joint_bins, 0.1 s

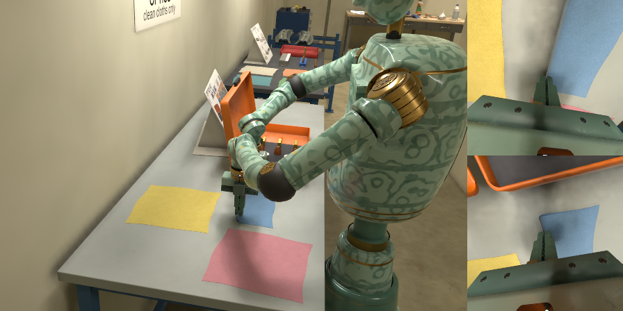R joints 62 31 -92 96 -145 89 -49, 404 -128 28, -1 1 -100, -100 -3 1, 2. L joints 52 18 -79 89 84 -104 12, 400 54 26, 0 0 -100, -100 -2 0, 2. Torso joints 429. Base. Camera 225 1215 726, 16 -90 -40, -98 -19 5

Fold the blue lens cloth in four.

128 126 128 123 130 127 125 12 128 126 129 123 127 130 124 0 128 128 128 128
